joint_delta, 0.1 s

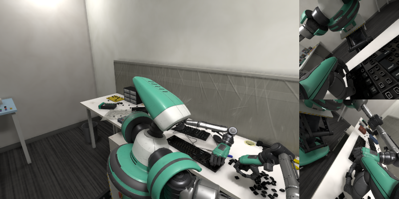R joints 111 57 -89 95 127 -81 -73, 516 -177 88, 1 1 -100, -32 95 0, 3, tips 17 33 106, 19 58 108, 6 44 65, -10 42 57, -22 41 52. L joints 102 10 -88 59 126 -105 -109, 498 -12 28, -13 -4 -99, 95 28 -14, 10, tips 18 -29 107, 18 -65 108, 6 -44 74, -10 -40 66, -21 -39 59. Torso joints 107. Base. Camera -137 -554 702, 36 87 -33, 92 -38 -1

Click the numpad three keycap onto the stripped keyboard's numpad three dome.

R500500500501500500500497t500502498i501496498m500500500r500500500l501499501 L512516495539472525511499t499500500i500500500m500500500r500500499l500500500
